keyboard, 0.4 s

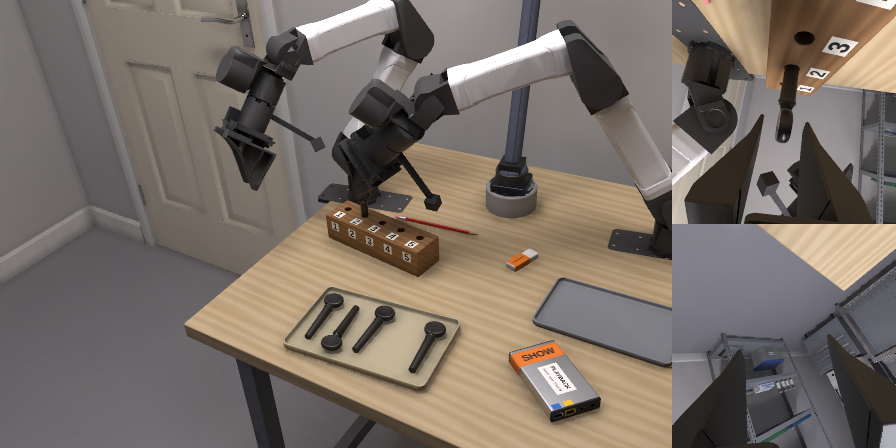R -229 639 1163, -49 76 -42, 34 -28 -90, 75. L -15 663 1130, -55 66 51, -68 -1 -73, 36. Camera 779, -6 54 84, 99 11 0

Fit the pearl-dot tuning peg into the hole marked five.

L> a7 f12 w6
